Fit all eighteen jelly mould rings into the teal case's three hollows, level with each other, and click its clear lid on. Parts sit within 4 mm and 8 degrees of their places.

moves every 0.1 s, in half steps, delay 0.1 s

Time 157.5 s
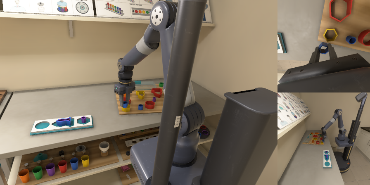C526 R486624459501600501572499569029e525505412

R379500441499460502500
R379498441499458502500
R383498442499458502500
R393502446499464502500
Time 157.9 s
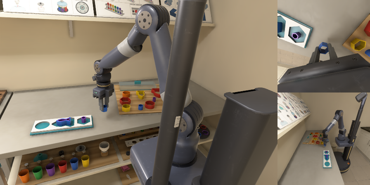C526 R460624446500600501547499588029e512509409

R407506455500468500500
R436510469500478500500
R465512483499488502500
R486512492
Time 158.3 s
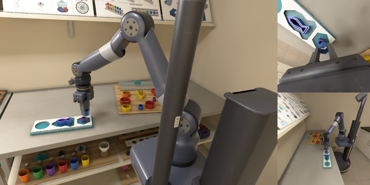C526 R440626436501600501525499597029e501515406

R497508498
R500504500
hold
hold
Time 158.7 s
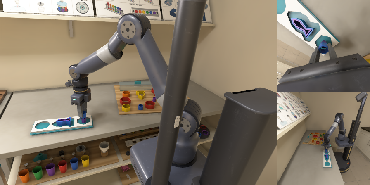C526 R438628435500600500523500597029e499516407

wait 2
R503498500
R504498501
hold
R504498501
hold
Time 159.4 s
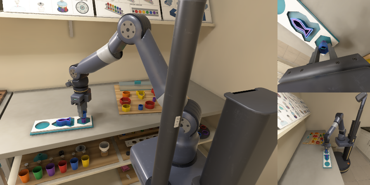C526 R438628435500600500523500597029e499516407

hold
hold
R501502498502498501500
R502504497
R502506497
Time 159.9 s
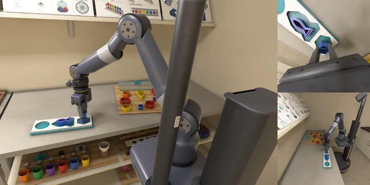C526 R439628435500600500523500597029e499516406

R503508500
R503508500
R503508500
R503508500
